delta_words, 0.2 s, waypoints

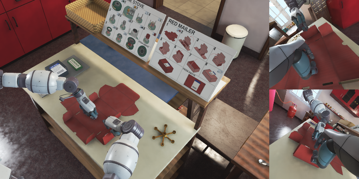R -143 1236 739, -19 96 20, -67 -28 69, 0, tips 24 46 128, 26 78 136, 8 54 93. L -286 1303 880, 7 100 -4, -83 8 55, 1, tips 24 -43 130, 27 -75 133, 9 -54 91. Base. Camera 1302, 0 76 65, 100 0 0

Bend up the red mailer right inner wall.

R down 10 away 1 tipnear 1 tipright 1 open 2t500497505i501495500m500500500 L left 1 down 9 tipaway 0 open 6t500503503i499497502m500500500 B500500500
